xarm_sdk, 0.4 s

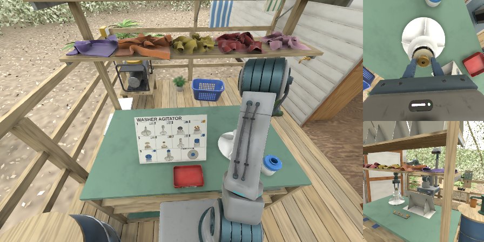R 531 -264 246, 1 1 -100, -83 56 0, 39. Base. Camera 4 145 824, 70 -4 -71, -6 -100 0
arm.set_servo_cartesian([530.8, -264.4, 246.1, -179.9, 0.6, -123.9])
arm.set_gripper_position(305)
base.move(0.0, 0.0, 0.0)

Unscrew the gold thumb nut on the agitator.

arm.set_servo_cartesian([530.7, -264.3, 245.4, -180.1, 0.3, -173.5])
